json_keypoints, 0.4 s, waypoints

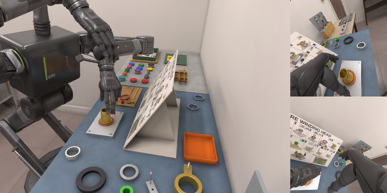R 430 -75 327, 0 0 -100, 100 0 0, 96, tips 15 -12 123, 21 106 124, 4 106 125, -13 107 122, -28 104 102. L 397 -31 96, -2 -13 -99, -82 57 -6, 96, tips 15 12 123, 23 -106 124, 6 -102 126, -10 -40 66, -22 -39 60. Base. Camera 857 -558 533, -41 77 -50, 87 49 3
{"right": {"points": [430.7, -74.5, 446.8, 372.4, -74.5, 326.9, 488.4, -74.7, 326.6], "thumb": [14.9, -12.0, 123.1], "index": [21.1, 105.6, 124.2], "middle": [3.9, 106.3, 125.3], "ring": [-12.6, 106.7, 121.6], "little": [-28.2, 104.3, 102.2]}, "left": {"points": [399.4, -15.0, 214.8, 349.3, 2.3, 92.5, 444.3, -63.9, 99.2], "thumb": [15.3, 12.0, 123.0], "index": [23.3, -106.3, 124.0], "middle": [6.2, -102.0, 125.8], "ring": [-9.7, -40.5, 65.8], "little": [-21.6, -39.3, 59.6]}, "base": [0.0, 0.0, 0.000]}

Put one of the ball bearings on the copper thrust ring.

{"right": {"points": [430.8, -74.7, 446.7, 372.5, -74.8, 326.9, 488.5, -75.1, 326.5]}, "left": {"points": [400.9, -5.4, 221.7, 353.1, 10.8, 99.7, 442.9, -53.0, 105.9], "thumb": [15.3, 4.5, 124.1], "index": [23.6, -97.8, 125.1], "middle": [6.0, -97.2, 125.2], "ring": [-9.7, -40.8, 65.6], "little": [-21.4, -39.4, 59.7]}, "base": [0.1, -0.1, 0.000]}
